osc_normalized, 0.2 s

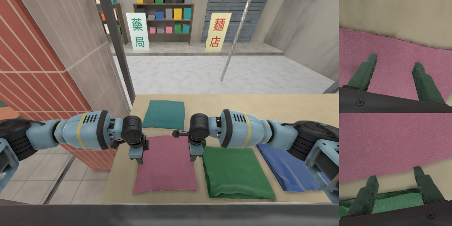R 408 -108 862, 0 0 -100, 100 0 0, 56. L 396 132 862, -1 0 -100, 100 0 -1, 56. Base. Head 0 45. Camera 149 0 1396, 71 0 -71, 0 -100 0

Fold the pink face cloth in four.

[-0.010, -0.005, -0.089, 0.000, 0.000, 0.021, -0.02, -0.004, -0.006, -0.079, 0.001, -0.003, 0.005, -0.02, 0.000, 0.000, 0.000, 0.000, 0.000]
